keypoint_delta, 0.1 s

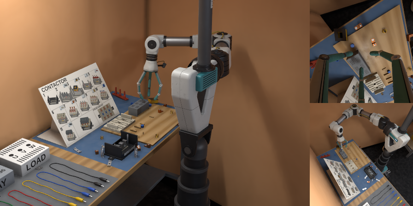R -15 981 2191, -6 99 -12, 1 -12 -99, 64, tips 0 -39 199, 33 19 200, -33 19 200. Base. Camera 1886, 1 42 91, 100 -2 0

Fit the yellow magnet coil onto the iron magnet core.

R524506575496500501498497492t500500500i500500500m500500500 B500500500
